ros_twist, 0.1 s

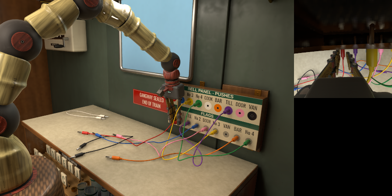R 721 131 120, 19 7 -98, 33 -94 0, 22. Base. Camera 156 -710 486, 43 87 -25, 90 -44 1

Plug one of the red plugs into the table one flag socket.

twist: {linear: {x: -0.098, y: -0.035, z: 0.008}, angular: {x: 0.00, y: 0.00, z: 0.00}}
gripper: {position: 0.022}
cmd_vel: {linear: {x: 0.000, y: 0.000}, angular: {z: 0.00}}
